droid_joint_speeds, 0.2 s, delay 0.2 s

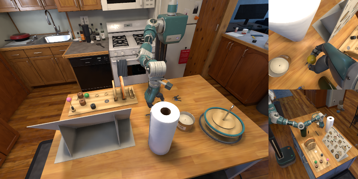R joints 64 27 -22 48 30 -105 75, 676 -316 158, -8 55 -83, 19 -81 -55, 31, tips 15 23 124, 23 71 125, 6 68 125, -10 43 56, -22 41 51. Torso joints 816. Base. Camera 1121 -534 667, -76 14 -64, 21 98 -4

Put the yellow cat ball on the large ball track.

[0.15, -0.49, -0.37, -0.16, -0.50, 0.16, 0.47, 0.83, 0.000, 0.000, 0.000, 0.000, 0.000, 0.000, 0.000, 0.000, 0.000, 0.000, 0.000, 0.000, 0.000, 0.000, 0.000, 0.000, 0.000, 0.000, 0.00]
